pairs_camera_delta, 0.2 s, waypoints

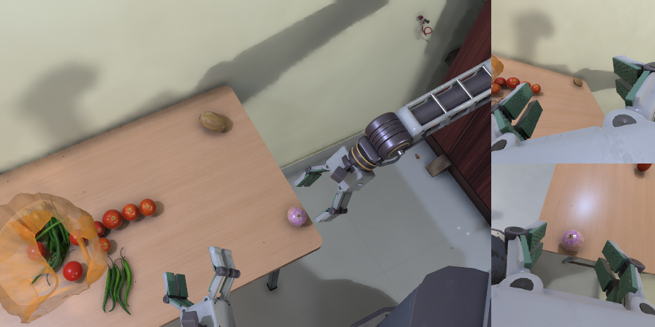R 156 82 1224, -58 60 55, -42 -80 43, 84. L -93 187 1022, -23 -84 50, 75 -48 -47, 111. Camera 1206, 0 -47 -88

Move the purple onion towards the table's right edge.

R: position x=-24 y=+25 z=+24 rotation rx=-0.1 ry=+0.0 rz=+0.0 | L: position x=+0 y=+0 z=+0 rotation rx=+0.1 ry=+0.0 rz=+0.1
